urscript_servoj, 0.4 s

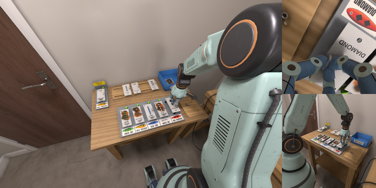R joints 19 15 116 2 40 -111, 379 -143 54, -2 -3 -100, -2 100 -3, 1, tips 0 -11 147, 5 4 146, -6 3 146. Torso joints 240. Base. Head -16 50. Camera 49 189 621, 62 -18 -77, -28 -96 0
servoj([0.3312, 0.2674, 2.0254, 0.0352, 0.7026, -1.9400])
rq_move(254)
set_thumb([0.000, -0.011, 0.147])
set_index([0.005, 0.004, 0.146])
set_middle([-0.006, 0.003, 0.146])
set_torso([0.240])
set_base([0.000, 0.000, 0.0000])
set_head([-0.2787, 0.8723])

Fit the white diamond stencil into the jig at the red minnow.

servoj([0.3289, 0.2773, 2.0261, 0.0310, 0.6934, -1.9346])
rq_move(255)
set_thumb([-0.001, 0.004, 0.139])
set_index([-0.007, -0.008, 0.135])
set_middle([0.005, -0.008, 0.137])
set_head([-0.2806, 0.8701])
